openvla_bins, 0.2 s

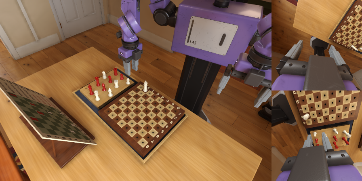R -21 -95 755, 1 69 72, -70 52 -49, 35. L 307 13 498, 0 69 72, -87 -36 34, 94. Camera 640, 0 -69 -72

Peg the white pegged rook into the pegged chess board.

99 134 144 128 128 128 95 128 128 128 128 128 128 255
